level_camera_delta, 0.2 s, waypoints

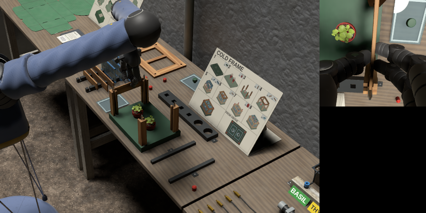R -132 1288 1852, -1 100 -1, -55 0 83, 1, tips 0 -12 177, 15 11 178, -15 11 178. Base. Camera 2237, 0 61 79, 100 1 0

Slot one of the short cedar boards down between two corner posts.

R499541500502499500499t500513495i500488495m500489495 B500500500
